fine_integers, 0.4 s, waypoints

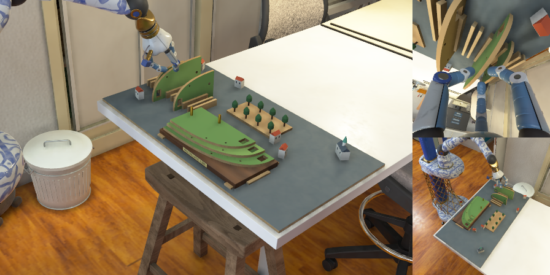R 735 20 111, 50 2 -87, -2 100 1, 28, tips 0 -22 146, 19 11 147, -18 11 146. Base. Camera -175 -1209 864, 55 63 -55, 77 -64 4
73522,2049,11134,-252,26160,150,2754,0,-2187,14639,1931,1100,14664,-1820,1089,14610,0,0,0

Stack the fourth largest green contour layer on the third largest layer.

74123,1952,10011,-253,26136,153,2794,0,-2270,14607,1921,1104,14668,-1877,1137,14643,-3,6,0
